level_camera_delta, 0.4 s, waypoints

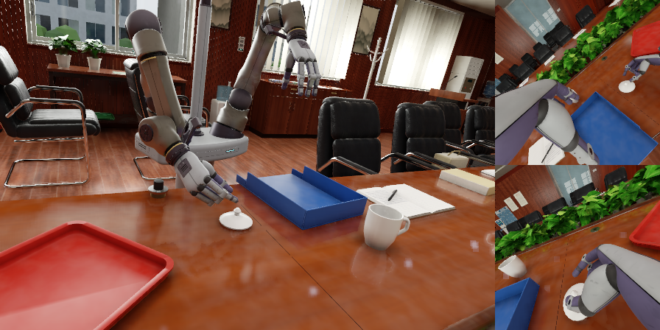R 1 341 741, 80 56 21, 18 11 -98, 17, tips 16 23 137, 25 79 138, 6 36 99, -11 30 88. L 158 83 1023, 0 100 0, -37 0 93, 106, tips 17 12 136, 28 -115 137, 6 -116 138, -18 -116 134. Camera 421, 5 33 94, 99 -14 0

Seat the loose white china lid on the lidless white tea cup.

R502504500500500500499t500500500i500499500m500500500r500500500 L500500500
